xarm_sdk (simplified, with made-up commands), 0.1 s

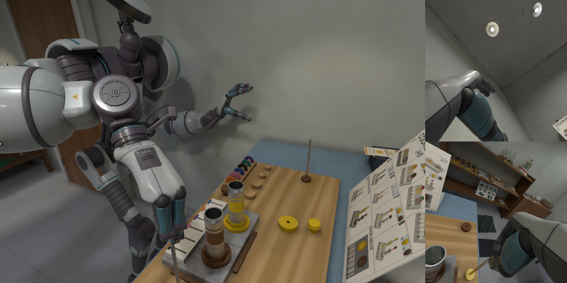R 629 -444 223, 4 -3 -100, 87 -49 5, 3, tips 22 41 152, 25 73 153, 9 54 91. L 477 313 249, 100 -1 -2, -2 9 -100, 119, tips 21 14 152, 30 -130 154, 6 -130 154. Base. Camera 876 -690 543, -47 79 -40, 87 49 -5
right.set_servo_cartesian([629.1, -443.9, 222.7, 176.9, 0.3, 60.5])
right.set_gripper_position(18)
right.move_thumb(22.5, 40.5, 151.8)
right.move_index(24.6, 72.5, 153.0)
right.move_middle(8.6, 54.4, 90.9)
left.set_servo_cartesian([477.0, 313.0, 248.9, -90.9, 5.0, -90.5])
left.set_gripper_position(850)
left.move_thumb(21.4, 13.6, 151.9)
left.move_index(29.9, -129.7, 153.6)
left.move_middle(5.8, -130.2, 154.5)
base.move(0.0, 0.0, 0.0)

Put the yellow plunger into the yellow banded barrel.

right.set_gripper_position(79)
right.move_thumb(21.9, 35.6, 153.2)
right.move_index(23.4, 80.0, 154.5)
right.move_middle(8.5, 54.4, 93.1)
left.move_thumb(21.4, 13.5, 151.9)
left.move_index(29.9, -129.6, 153.6)
left.move_middle(5.8, -130.1, 154.5)
